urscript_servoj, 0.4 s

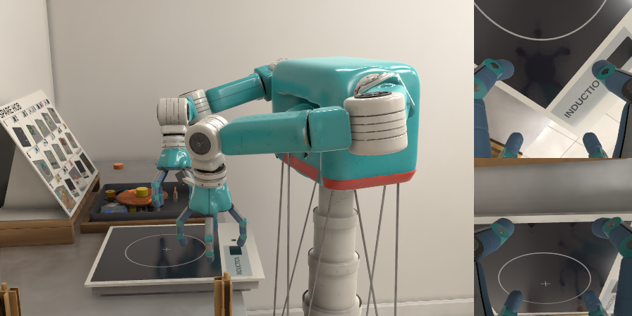R joints 77 12 -61 75 -107 83 133, 472 78 901, 6 26 -96, -51 84 20, 95, tips 0 -54 123, 54 0 123, 0 54 123, -54 0 123. L joints 67 74 -68 102 -82 79 -68, 450 332 900, -5 -14 -99, -33 -93 15, 95, tips 0 54 123, 55 0 123, 0 -54 123, -54 0 123. Torso joints 421. Base. Camera 690 1248 1296, -29 -93 -24, -95 30 0
servoj([1.3456, 0.2136, -1.0560, 1.3160, -1.8761, 1.4404, 2.3209]) # right
rq_move(62) # right
set_thumb([0.000, -0.054, 0.123]) # right
set_index([0.054, 0.000, 0.123]) # right
set_middle([0.000, 0.054, 0.123]) # right
set_ring([-0.054, 0.000, 0.123]) # right
servoj([1.1648, 1.2855, -1.1844, 1.7775, -1.4357, 1.3727, -1.1939]) # left
rq_move(62) # left
set_thumb([0.000, 0.054, 0.123]) # left
set_index([0.055, 0.000, 0.123]) # left
set_middle([0.000, -0.054, 0.123]) # left
set_ring([-0.054, 0.000, 0.123]) # left
set_torso([0.421])
set_base([0.000, 0.000, 0.0000])

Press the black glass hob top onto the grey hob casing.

servoj([1.3442, 0.2058, -1.0585, 1.3101, -1.8790, 1.4335, 2.3154]) # right
rq_move(61) # right
set_thumb([0.000, -0.055, 0.123]) # right
set_index([0.055, 0.000, 0.123]) # right
servoj([1.2137, 1.1685, -1.2124, 1.4873, -1.3343, 1.3789, -0.8117]) # left
set_thumb([0.000, 0.055, 0.123]) # left
set_middle([0.000, -0.055, 0.123]) # left
set_ring([-0.055, 0.000, 0.123]) # left
set_torso([0.422])
set_base([0.000, 0.000, -0.0009])
